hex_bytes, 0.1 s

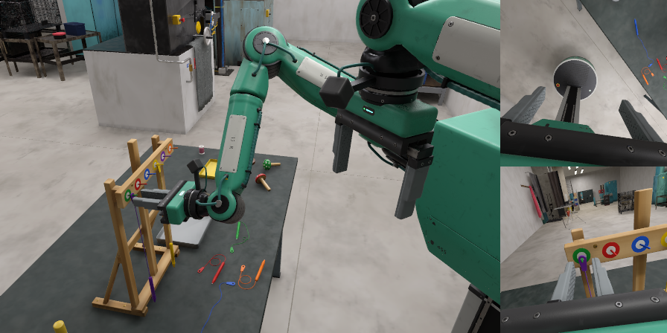R -248 495 717, -96 9 28, 28 0 96, 25. L 159 261 414, 0 100 0, -45 0 89, 110. Camera 914, 0 50 87, 100 -1 0

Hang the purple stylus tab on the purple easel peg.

7FC7FB83C800800800C56800800800800800800000
